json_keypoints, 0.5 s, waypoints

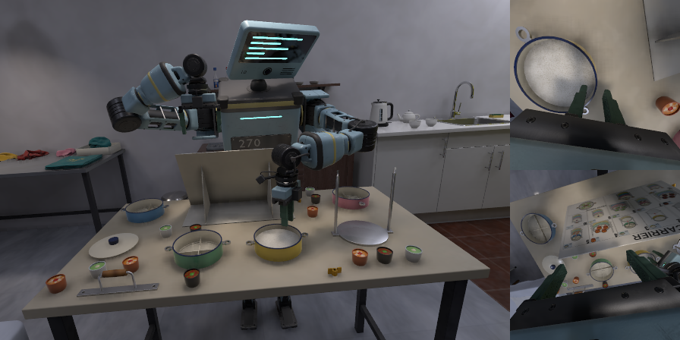R 319 -223 1164, 0 -1 -100, 0 100 -1, 110. L 495 41 885, 0 0 -100, -81 59 0, 30. Base. Camera 1261 -93 1287, -96 5 -29, 7 100 -5
{"right": {"points": [318.6, -222.1, 1284.3, 319.0, -288.0, 1164.8, 318.8, -158.0, 1163.8]}, "left": {"points": [494.6, 41.1, 1005.1, 474.9, 55.9, 885.0, 515.0, 26.9, 885.1]}, "base": [0.0, 0.0, 0.000]}

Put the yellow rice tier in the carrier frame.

{"right": {"points": [317.8, -222.5, 1284.8, 318.4, -288.1, 1165.1, 318.4, -158.1, 1164.4]}, "left": {"points": [494.6, 41.7, 983.2, 475.2, 56.4, 863.1, 515.4, 27.4, 863.3]}, "base": [-0.7, 0.1, 0.000]}
